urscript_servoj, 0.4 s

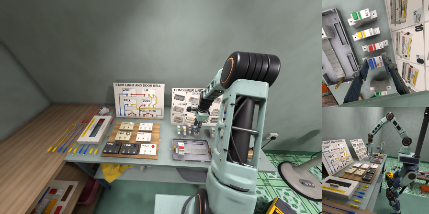R joints 14 38 3 102 -3 39 -99, 523 -100 61, 1 0 -100, 100 1 1, 44. Torso joints 351. Base. Camera 5 139 696, 76 4 -65, 5 -100 0
servoj([0.2455, 0.6667, 0.0609, 1.7795, -0.0609, 0.6880, -1.7300])
rq_move(173)
set_torso([0.351])
set_base([0.000, 0.000, 0.0000])

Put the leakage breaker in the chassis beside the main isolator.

servoj([0.2476, 0.6484, 0.0628, 1.7831, -0.0603, 0.7027, -1.7308])
rq_move(195)
set_base([0.000, 0.000, -0.0001])
